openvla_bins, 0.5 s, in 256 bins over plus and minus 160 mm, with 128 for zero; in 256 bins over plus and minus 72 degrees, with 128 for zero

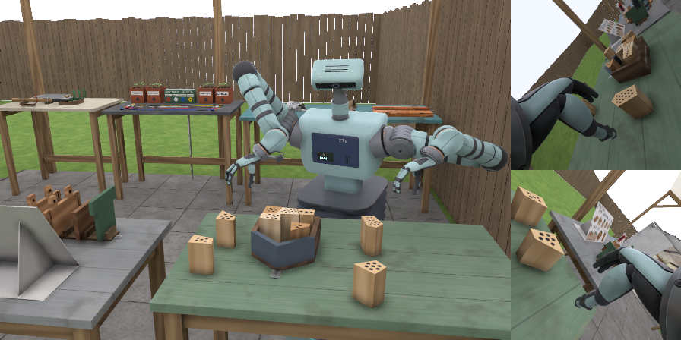R -54 47 1536, -22 95 23, -94 -14 -32, 61, tips 13 3 105, 18 76 106, 3 76 106. L 458 62 1353, -22 96 18, 87 11 48, 63, tips 12 -2 105, 18 -77 105, 3 -77 105. Base. Camera 1491, -2 -95 -30

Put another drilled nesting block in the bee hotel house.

106 152 55 130 167 122 243 128 127 128 128 130 128 128 130 128 128 128 128 128 128 128 200 128 128 128 128 128 128 128 128 128 128 128 128
